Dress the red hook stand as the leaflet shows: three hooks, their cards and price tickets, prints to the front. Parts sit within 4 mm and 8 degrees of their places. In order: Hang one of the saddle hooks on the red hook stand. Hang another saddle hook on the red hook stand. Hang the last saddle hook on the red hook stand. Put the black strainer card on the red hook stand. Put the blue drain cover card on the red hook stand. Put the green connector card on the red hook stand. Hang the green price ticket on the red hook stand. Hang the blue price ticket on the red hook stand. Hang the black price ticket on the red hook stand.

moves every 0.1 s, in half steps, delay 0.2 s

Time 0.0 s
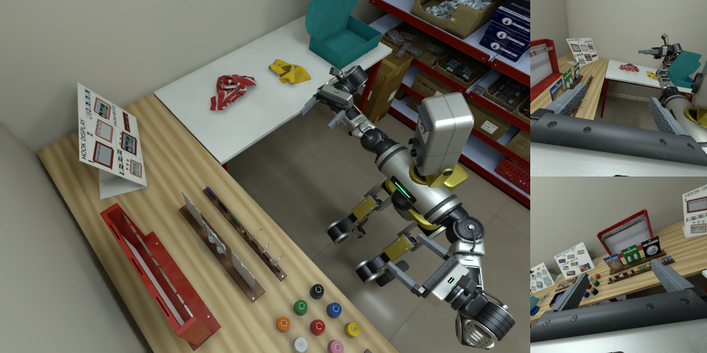C558 R539690428432524430434522572110e567734509 L586688318439518577579502562110e648744278

hold
R500498500 L500498500
R500490500e500490500 L500490500e500490500
R500480500e499480499 L500480500e500480500
R500470500e499472499 L500470500e500470500
R500464500e500464500 L500464500e500464500
R500454500e507452504 L500456500e497456500
R500446500e515442508 L500448500e494450500
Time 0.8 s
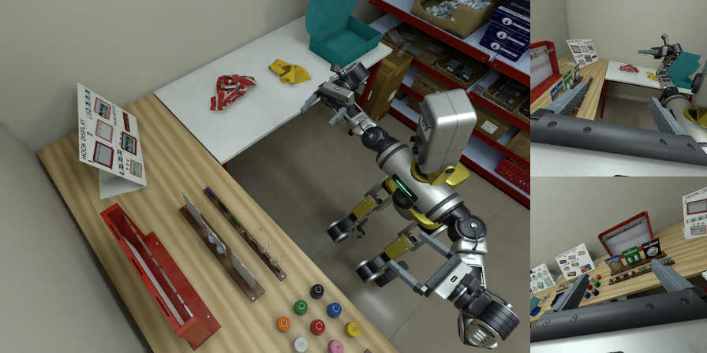C558 R539685428432524430434522572110e568729509 L586684318439518577579502562110e648740278

R500452500e507450504 L500452500e497452500
R500460500e499460499 L500458500e501458499
R500462500e496464499 L500460500e503460500
R500460500e500460500 L500458500e500460500
R500460500e499462499 L500460500e500462500
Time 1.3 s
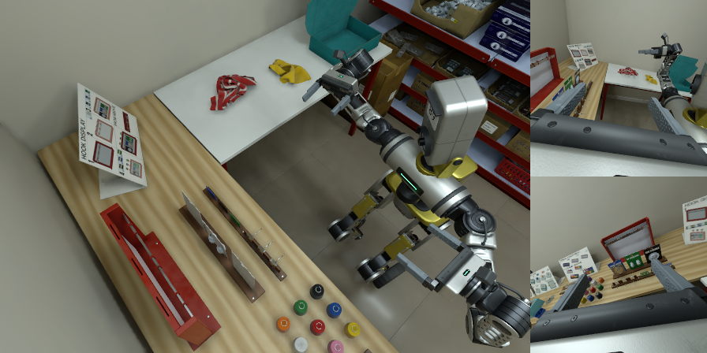C558 R539673428432524430434522572110e569716510 L586671318439518577579502562110e647727278

R500460500e500460500 L500460500e500460500
R500462500e500460500 L500462500e500462500
R500462500e500462500 L500462500e500462500
R500462500e499462499 L500464500e500464500
R500460500e500460500 L500460500e500460500
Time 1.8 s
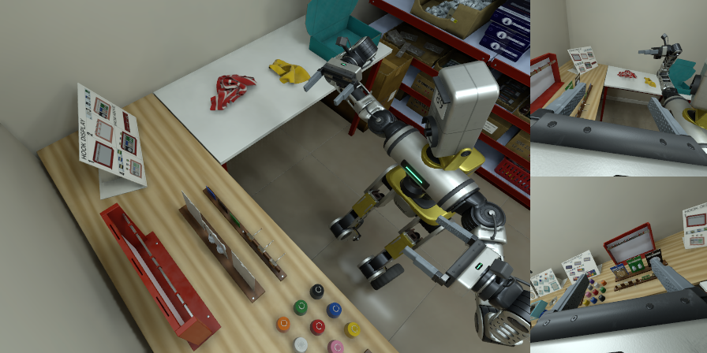C558 R539662428432524430434522572110e570705510 L586660318439518577579502562110e647716278

R500460500e499460499 L500460500e500460500
R500460500e499460499 L500460500e501460499
R500460500e500458500 L500460500e500460500
R500458500e501458501 L500458500e500458500
R500460500e499460499 L500460500e500460500
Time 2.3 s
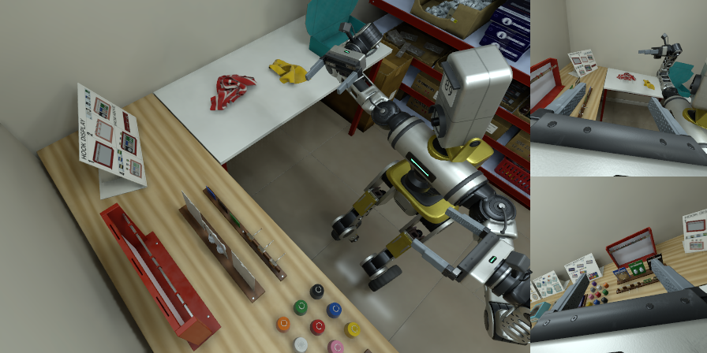C558 R539651428432524430434522572110e569695510 L586649318439518577579502562110e647705278

R500460500e499460499 L500460500e500460500
R500460500e499460499 L500460500e500460500
R500460500e499460499 L500458500e500458500
R501460499e499460499 L500460500e501460499
R500462500e496462499 L500462500e503462500
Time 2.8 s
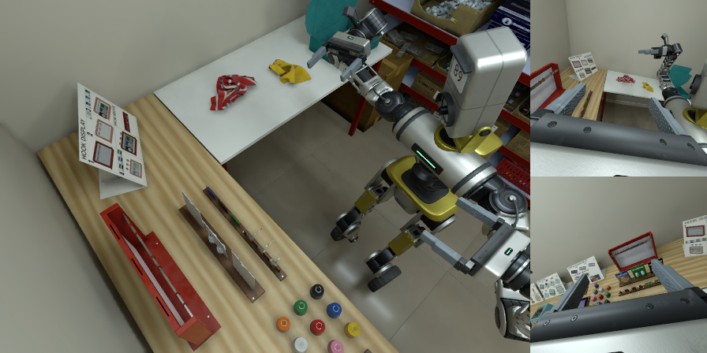C558 R539640428432524430434522572110e569683510 L586638318439518577579502562110e647694278

R500468500e491470495 L500468500e506466500
R500476500e487480494 L500476500e506474500
R500486500e493488496 L500486500
Re499494499
hold
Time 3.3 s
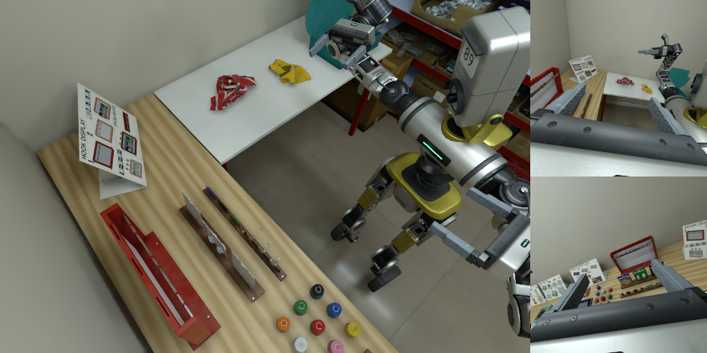C558 R539631428432524430434522572110e568675509 L586629318439518577579502562110e648685278

R500498500
hold
hold
L500500500 B500500498
B500500490
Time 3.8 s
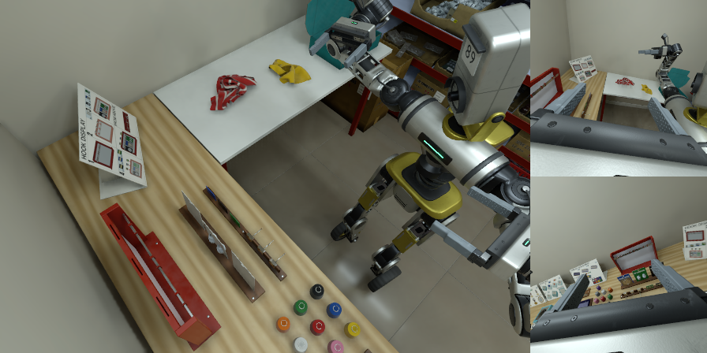C558 R539630428432524430434522572110e567674509 L586628318439518577579502562110e648684278

B500500477
B500500463
R500500503 L497500503 B500500450
R500500503 B500500440
B500500433
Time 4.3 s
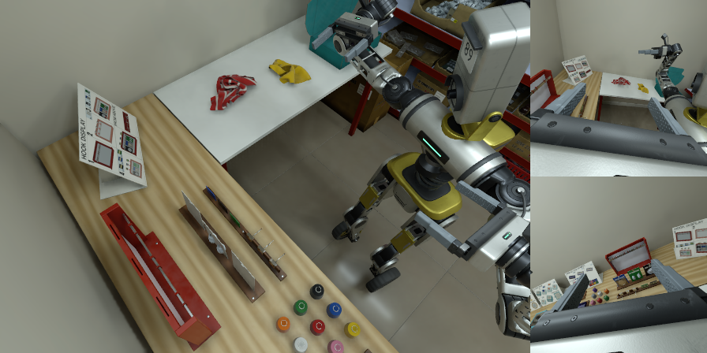C558 R541630437427524436440522577110e574674514 L579628323446518582584502555110e640684278

B500500428
B500500426
B500500426
B500500430
B500500436
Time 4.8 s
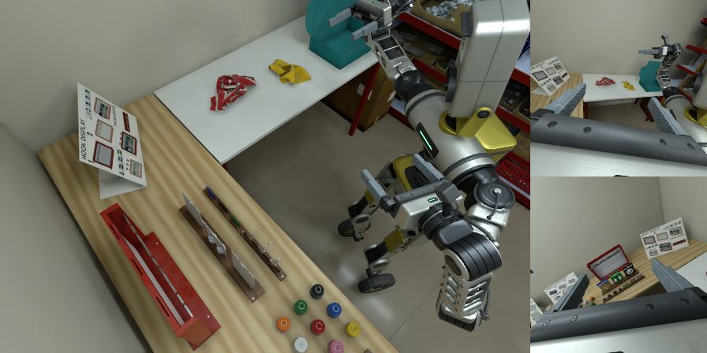C558 R554630463413524458462522590110e604674529 L559628344469518593595502531110e608684283

B500500444
B500500454
B500500466
B500500480
B502500491
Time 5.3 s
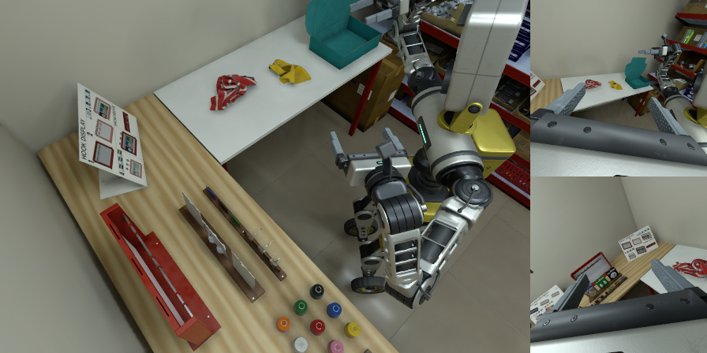C558 R569630483405524478483522596110e636674535 L548628365491518598600502509110e579684297

R497500497 L501500496 B509500489
L500500497 B522500477
R496502502 L495502503 B536499461
B548498448
B556497438
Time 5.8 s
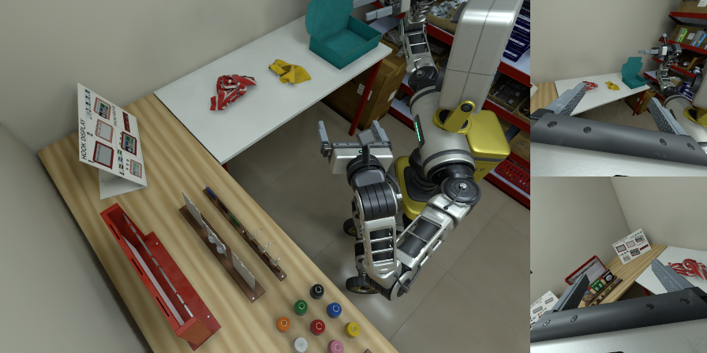C558 R568630487404524484489522597110e639674536 L541628370496518598600502503110e570684300

R500500503 B560496433
B561496433
L500498503 B558496436
B552497442
B543498451
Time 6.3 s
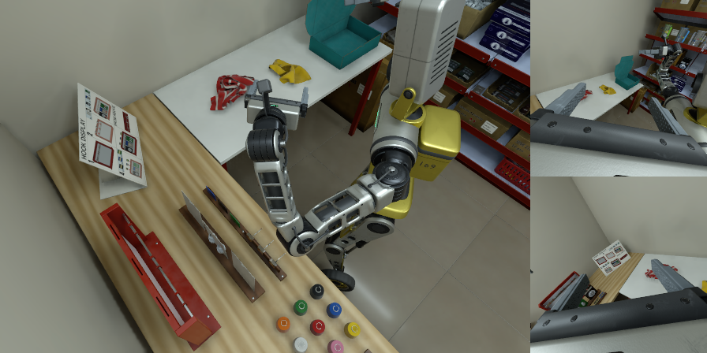C558 R559630509403524507513522597110e639674539 L504628403520518596598502479110e519684325

B532499464
R503498497 L504500496 B518499479
B507500495
R503498497 L505498494 B505500510
B512500524
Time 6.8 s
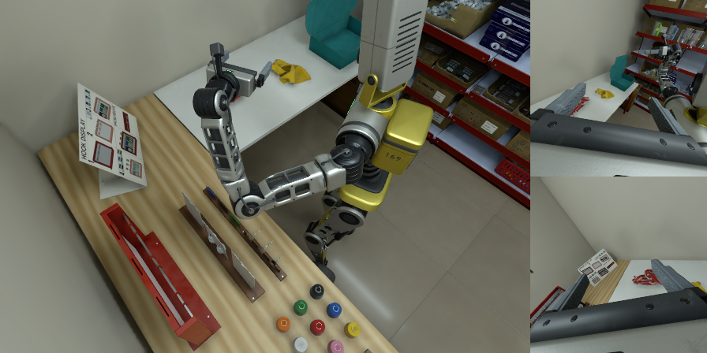C558 R556630523405524521526522594110e640674541 L487628425534518592594501466110e486684350

B522501536
R490504502 L493502502 B531501548
B537502558
B542502566
B545503571
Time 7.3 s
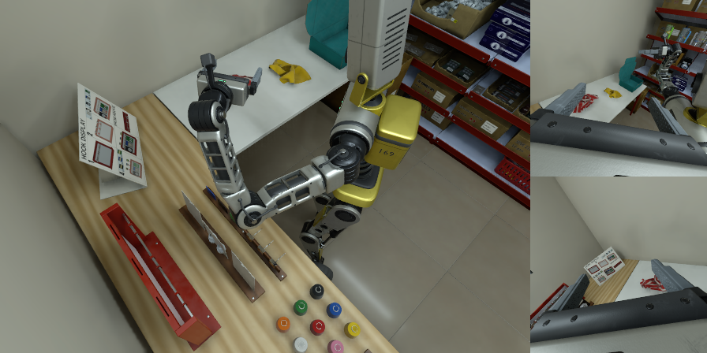C558 R534630521403524508514522597110e620674549 L478628415521518596598502478110e486684343

B546503574
L499502499 B546503575
B545503573
B543503568
B538503561
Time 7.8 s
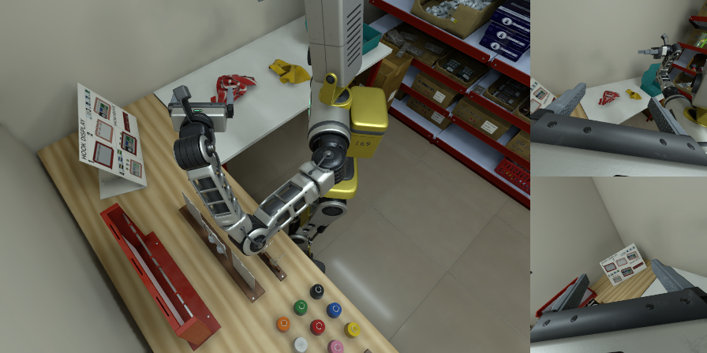C558 R480630508405524479484522596110e549674560 L459628390492518598600502508110e489684322

B532502553
L503498500 B525501542
B518500530
B510500516
R504498504 L502500504 B503500507
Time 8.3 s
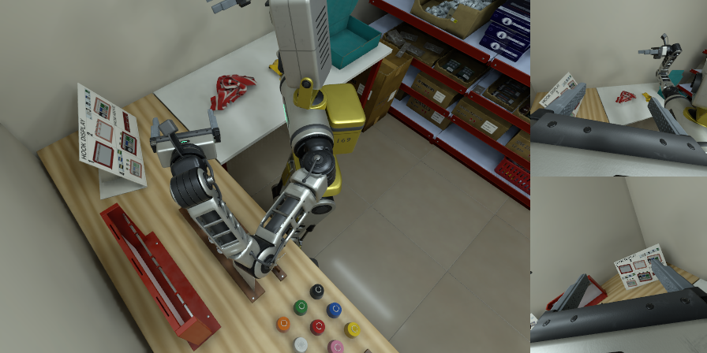C558 R451630492411524462467522592110e509674556 L451628372474518595596502526110e493684310

B500500509
B500500519
R497500497 L500500497 B500500530
B500500540
B500500550
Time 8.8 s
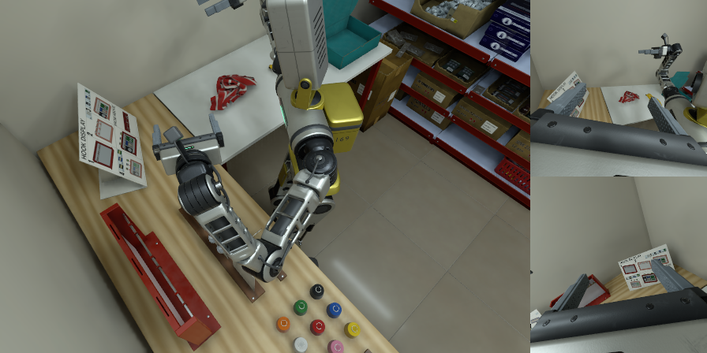C558 R447630488413524458463522590110e504674554 L453628368469518593595502531110e497684309

B500500558
B501500565
R500500497 L501500499 B501500570
B500500574
B500500577
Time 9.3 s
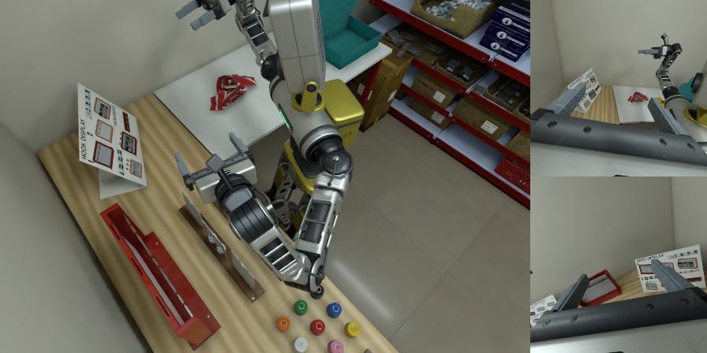C558 R437630466423524440445522580110e480674545 L468628351450518585586502550110e521684303

B500500579
B500500579
B500500577
B500500573
B500500568
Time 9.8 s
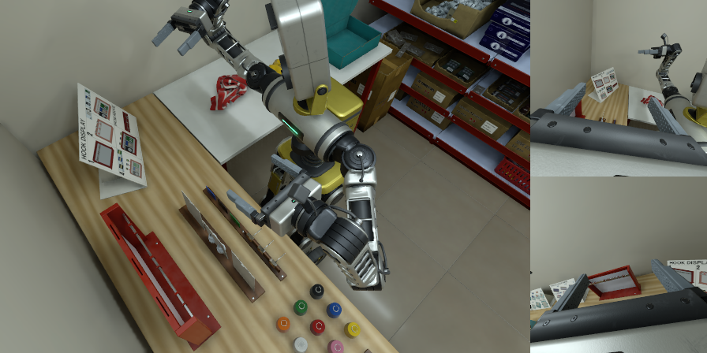C558 R430630434444524421424522561110e449673523 L494628333428518567568502573110e558684303

B500500562
B500500555
B500500547
R500500503 B500500538
L497500500 B500500527
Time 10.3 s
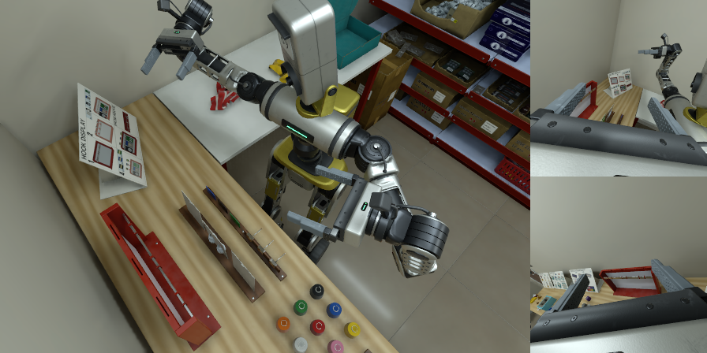C558 R432630408464524410411522541110e428673497 L518628325414518548549502587110e589684311

B500500516
R499500501 L497500500
hold
R499500501
hold
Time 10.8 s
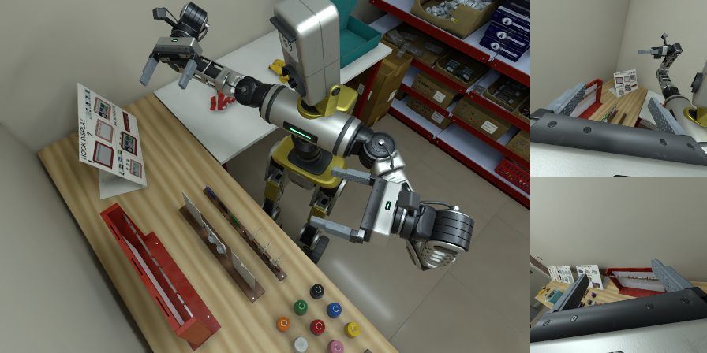C558 R434630401471524407409522534110e423674487 L525628324411518541542502591110e599684316

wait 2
R499502499500500497500
R496504496500498494500
R491508492498498487500
R488512487499498480500
R485516481498496475500e483524474
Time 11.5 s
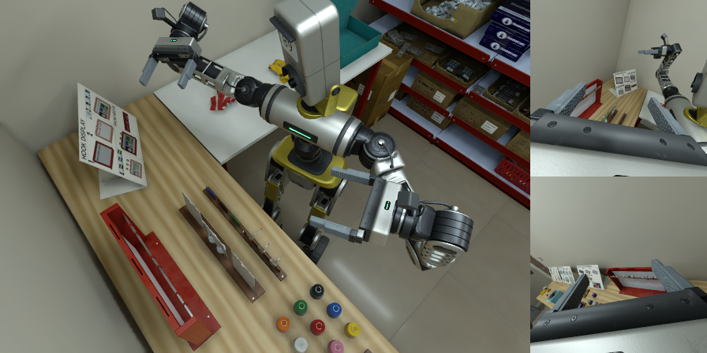C558 R433630401472525407409524534110e422675486 L525628324411518542543502590110e599684316

R487520475498492472500e476530458
R488526465499490467500e477532448
R493530457502490462500e480528445
R501532448504488459500e479530436
R510532437507486458500e480526423
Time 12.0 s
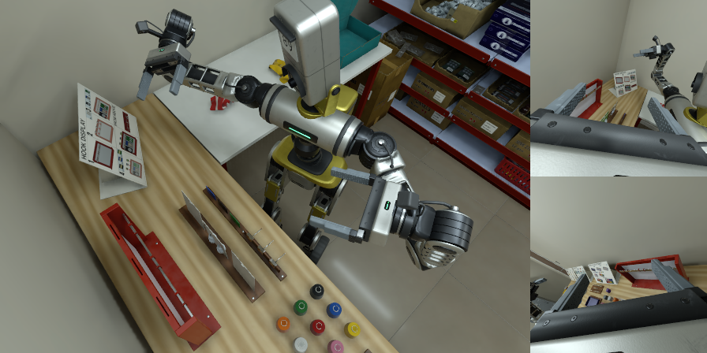C558 R430635395484529406416546528110e418681477 L525628324411518542543502590110e599684316

R522536426512484460500e483520410
R540536418516480461500e487514403
R558536413520478465500e492508397
R575536409526480470500e499494390
R593536409531480477500e507482386
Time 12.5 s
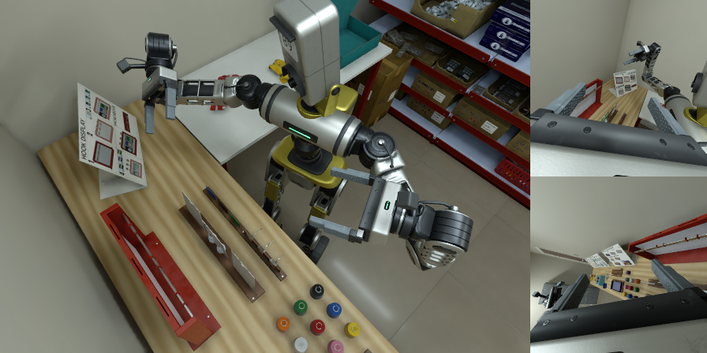C558 R436646374514540410438575524110e412688450 L525628324411518541543502590110e599684316

R609536415533480484500
R620538424535482491500
R628540434538486499500
R631544445539490507500e547444395 Le500502500
R628550455536494516500e555436407
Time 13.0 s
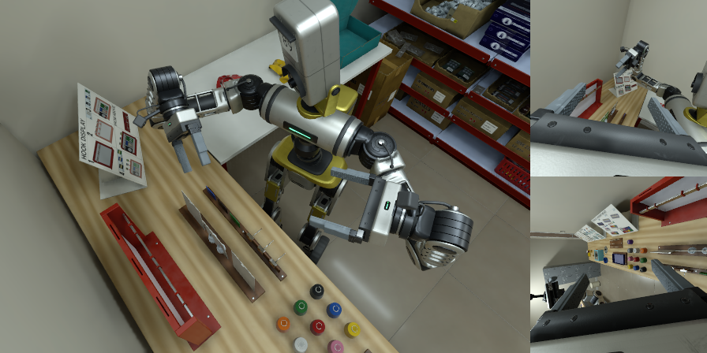C558 R460655353536559428446576535110e416682424 L525628324411518542543502590110e599684316

R618554468534498525500e564434415
R606558479530502529500e568438426
R593560486525506532500e574436437
R576558490519508536500e576440447
R560556492514510539500e577446456
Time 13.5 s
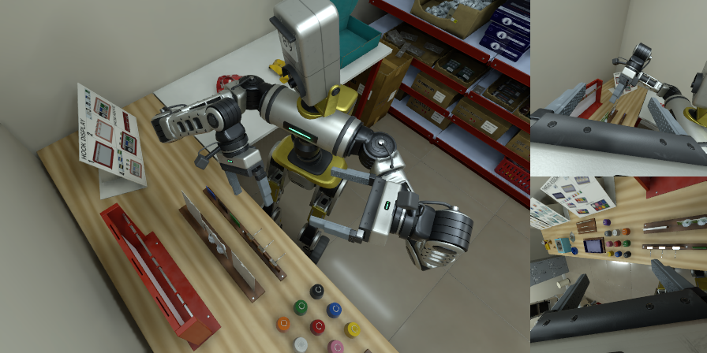C558 R493669342525585454433550555110e431665399 L525628324411518542543502590110e599684316

R546550496511512539500e576450465
R532544497507514538500e571456474
R521538497501514535500e565464480
R514532496498512530500e557470486
R508526497497510527500e548476491
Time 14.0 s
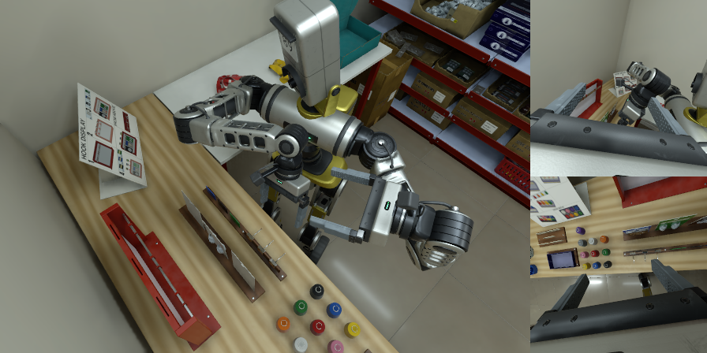C558 R509684340488593466428516568110e452651388 L525628324411518542543502590110e599684316

R504518498497510521500e541480493
R501512499497508516500e530486497
R500508497499504510500e518492497
R499504499499502504500
R500500500499500501500
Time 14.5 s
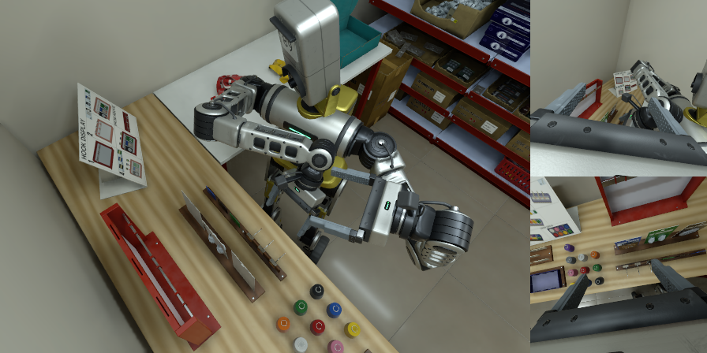C558 R511690339464587466434501575110e464645385 L525628324411518542543502590110e599684316

hold
hold
R501512501500500500493 L503506497500498497500
R501528501500500500474e501498501 L509516492499494492500
R500552500e504492504 L519532487498488485500
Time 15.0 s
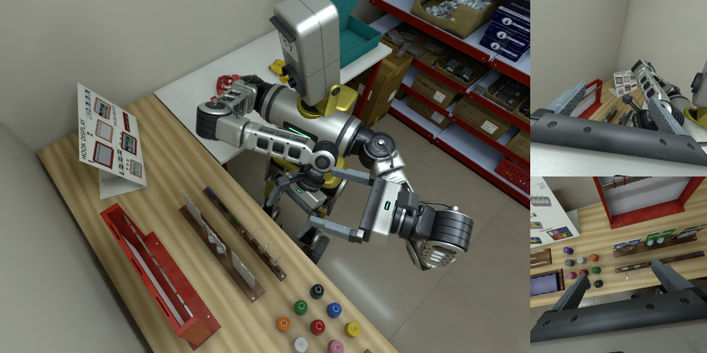C558 R511690339461586466434500575110e466644385 L525628324411518542543502590110e599684316

R500572500500500500480e504502498 L526544483497484479500
R500590500e502524486 L531556480498482475500
R500598500501500499484 L533564478498480472500
R500600500 L534570477498480469500
R501600501500500500488 L534574477498480469500
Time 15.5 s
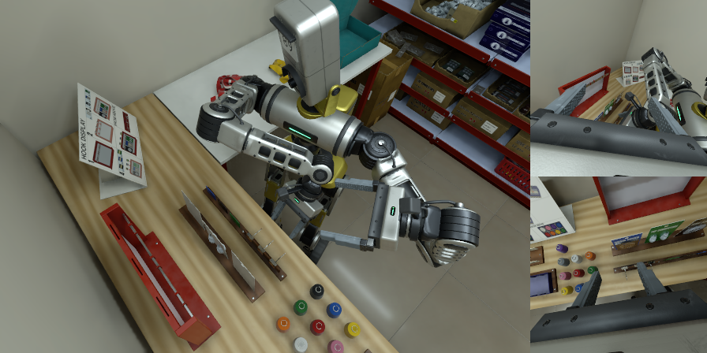C558 R511706339461586466434500575064e466646384 L530638320411533531532498595110e608684319

R501600501 L537580476497480470500
R501600501500500500492 L537584476497480470500
R500600500 L537588476497480470500
R500600500499500499496 L537590479498480472500
R500598500e502578489 L538596478498480472500
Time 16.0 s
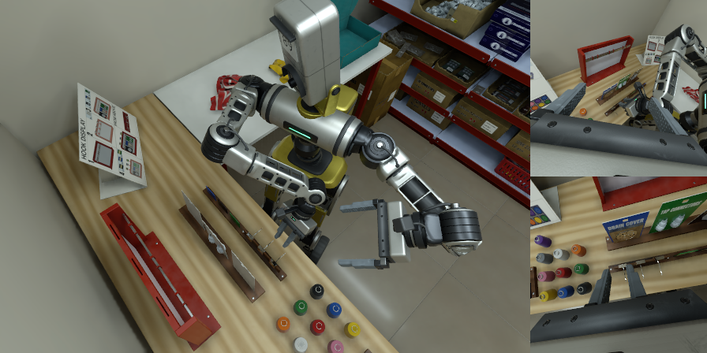C558 R511734339461586467434500575028e469660378 L540659314419557513512494599110e622685327

R501596501 L538600478497480470500
R500590500e490608502 L537602479498480472500
R500576500500498500500e484610510 L536600481497482473500e547418568
R499552501e491574510 L531594482497484476500e530424553
R500528500500500500500e499536507 L529584485497486479500e513452530
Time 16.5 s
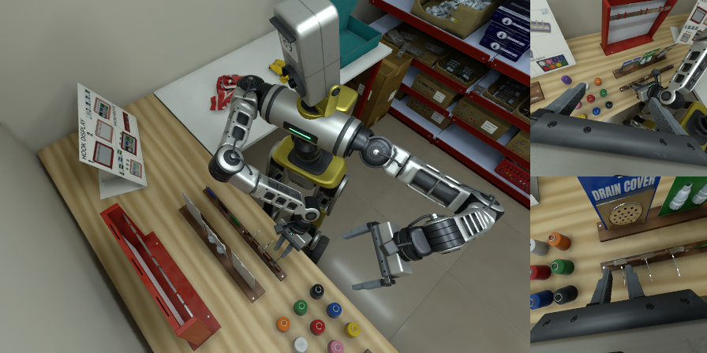C558 R511760339461586466434500575024e470682375 L550685307436577498491496600110e638678342

R500514500e499518504 L523562489499488486500e505480515
L514538493499492492500
L505518497
R500500500
hold
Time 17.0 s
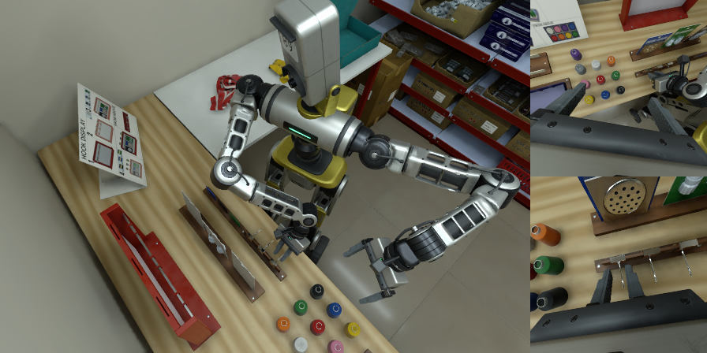C558 R511768339461586466434500575024e469693377 L556705304450586490479500598110e643666350

hold
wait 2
R499512499
R496526499
R496538499
R497542497e503534508
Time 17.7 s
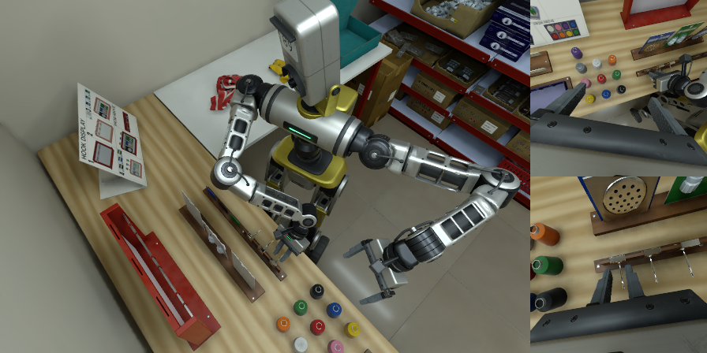C558 R511770339462586466434500575024e469693377 L557705304451586489479500598110e643666350

R499538499e501538511
R499528501e499530510
R500514500e498516506
R500504500
hold
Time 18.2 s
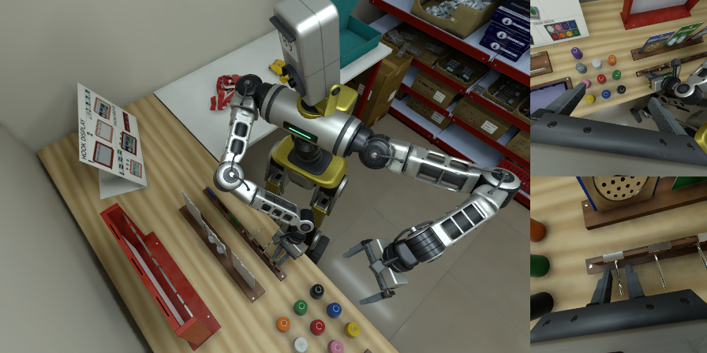C558 R510779338462586466434500575024e470701379 L557705304451586489479500598110e643666350

R500500500500500500476
hold
hold
hold
hold
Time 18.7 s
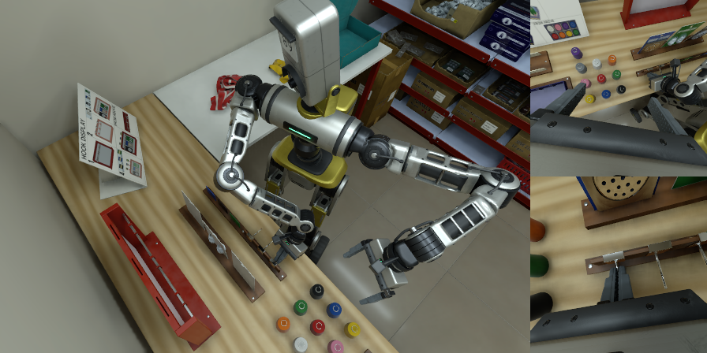C558 R510779338462586466434500575003e470702379 L557705304451586489479500598110e643666350

hold
R500488500501500499500
R500476500
R501464501501500499500
R500452500
R491438495
R481428488
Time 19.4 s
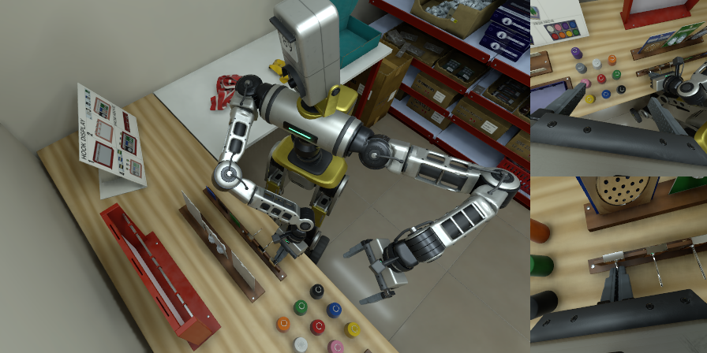C558 R510773338463587467434500575003e467698379 L557705304451586489479500598110e643666350

R463420478
R450416469
R442416463
R438418461
R434422457
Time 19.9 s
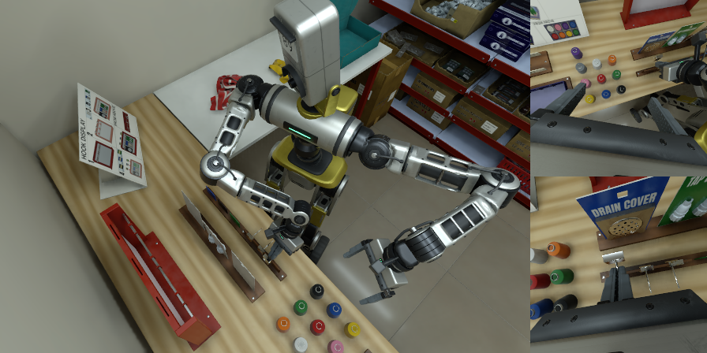C558 R503755334463587467434500575003e459688379 L557705304451586489479500598110e643666350

R428428455
R425434452
R423440451
R419446450
R416450447
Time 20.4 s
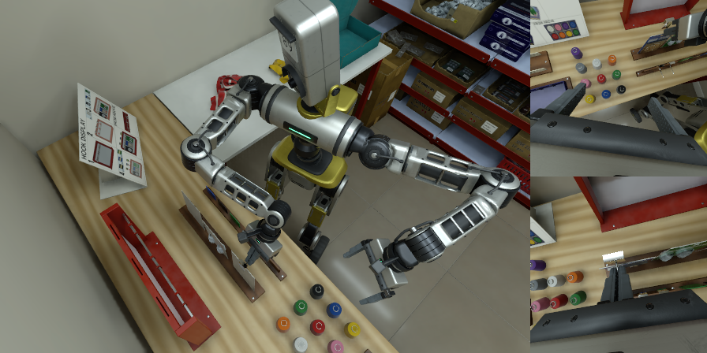C558 R482733321463587467434500575003e447674385 L557705304451586489479500598110e643666350

R414456446
R413462445
R413468445
R414472446
R428484455
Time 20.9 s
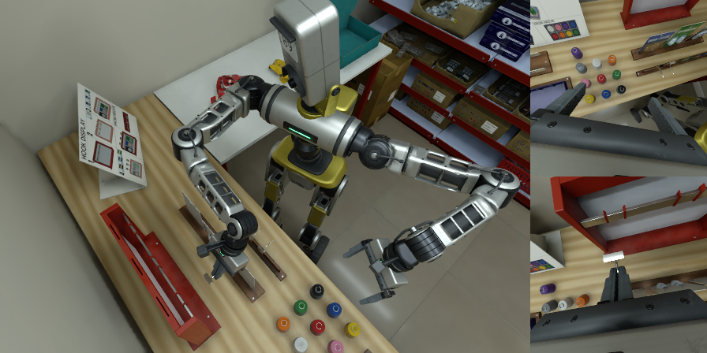C558 R459721307463587468434500575003e444670387 L557705304451586489479500598110e643666350

R447498466
R472512481
R493520493
R501516499
hold
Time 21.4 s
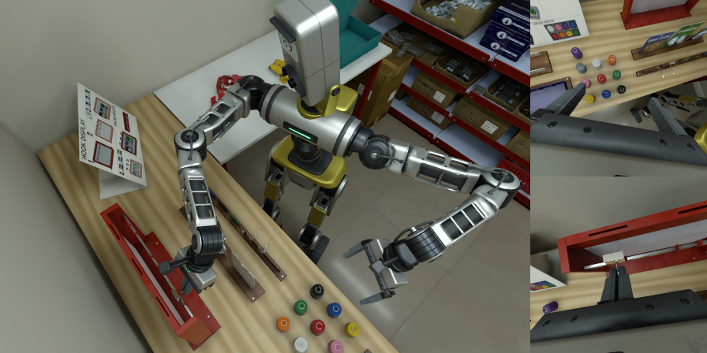C558 R444719298463587467434500575003e446671386 L557705304451586489479500598110e643666350

hold
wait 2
R501502501
R501504501
R501506501
R503508500
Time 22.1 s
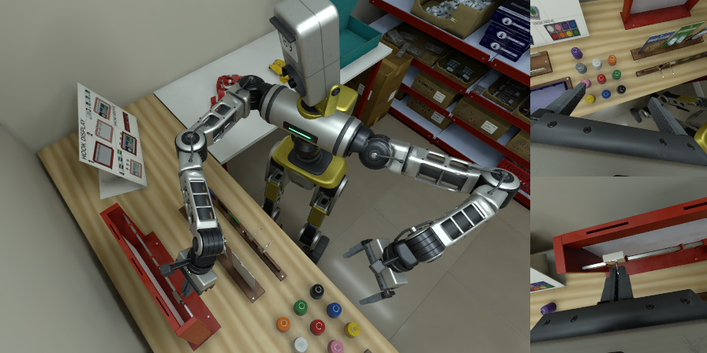C558 R444721298463587467434500575003e446672385 L557705304451586489479500598110e643666350

R503512500
R500518500
R499520499
R499522499
R500522500
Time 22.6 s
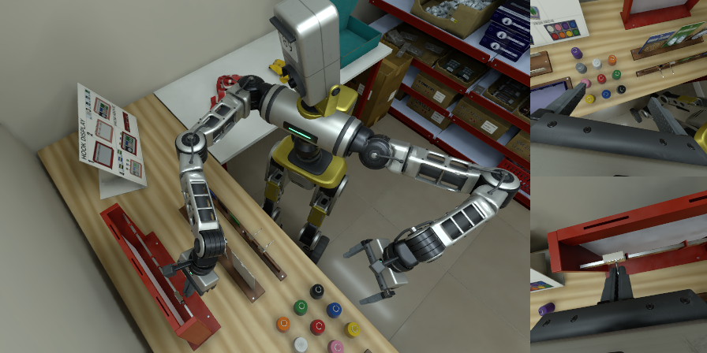C558 R445724298463587467434500575003e446674385 L557705304451586489479500598110e643666350

R500520500
R500518500
R500516500
R500510500
hold
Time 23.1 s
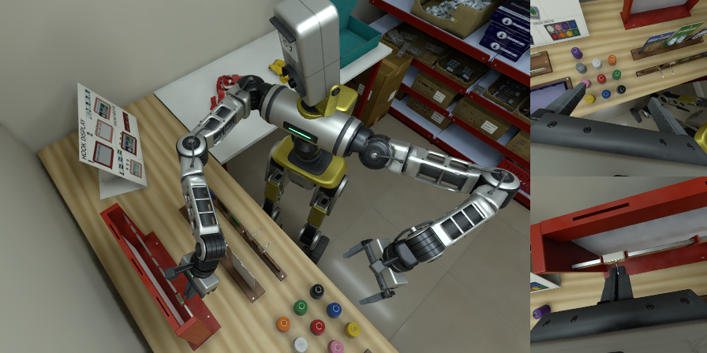C558 R445729298463587467434500575003e446677385 L557705304451586489479500598110e643666350

hold
R500500500500500500521
hold
hold
hold
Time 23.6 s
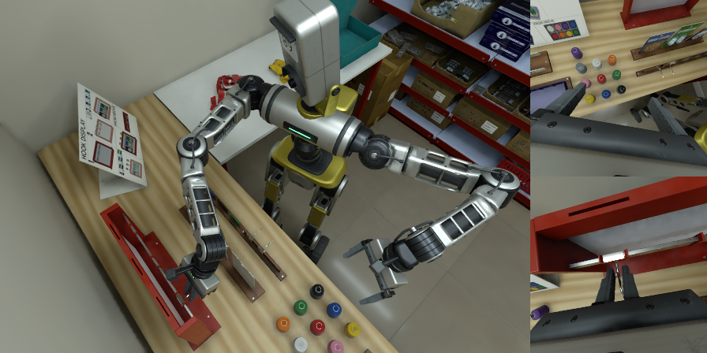C558 R445731298462587467434500575024e446677385 L557705304451586489479500598110e643666350

R500494500
R501482501
R503464503
R503448505
R511452512
R524474524
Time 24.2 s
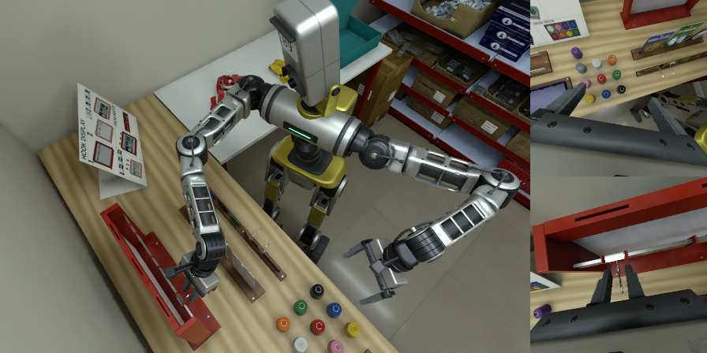C558 R445727298462587467434500575024e446675385 L557705304451586489479500598110e643666350

R541500539e480484517
R556518555
R566528564500502500500
R569534567
R569538567
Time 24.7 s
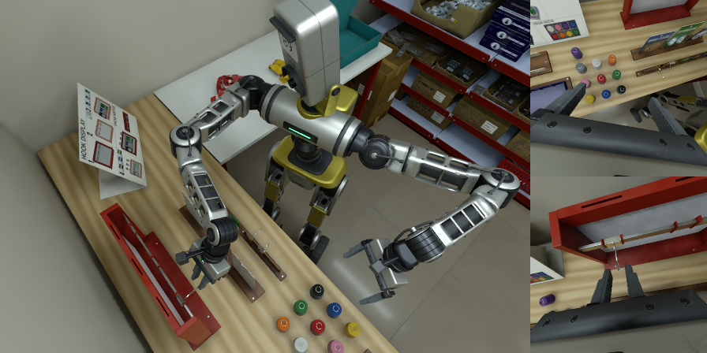C558 R454722306462586467434500575024e442670389 L557705304451586489479500598110e643666350

R569542567
R566546564
R565550563
R563556561500500500500
R563560558
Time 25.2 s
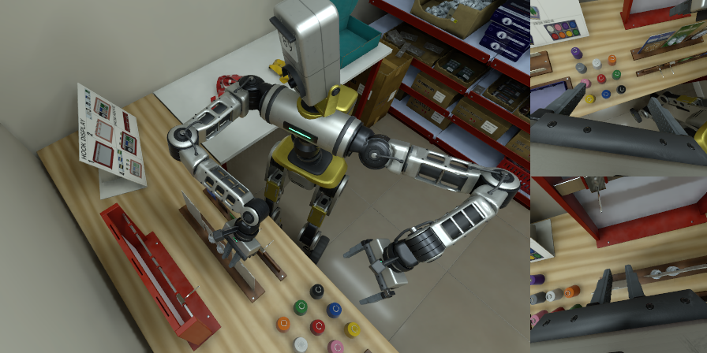C558 R472732324462586466434501576024e440674390 L557705304451586489479500598110e643666350

R559564557
R557566553
R554570550
R551576548e539544483
R545576543
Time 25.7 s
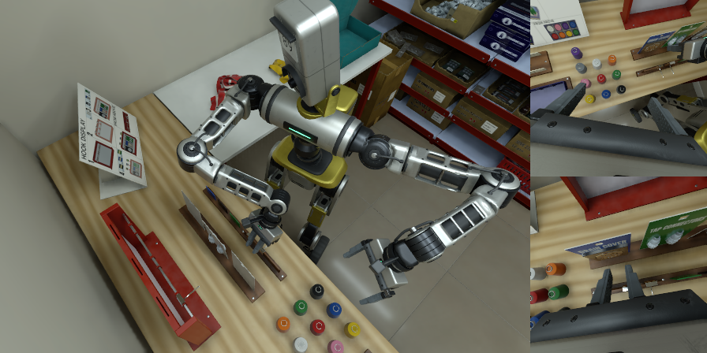C558 R489749340462586466435501576024e446684386 L557705304451586489479500598110e643666350

R536572535
R523558523
R510538509
R503522503
hold
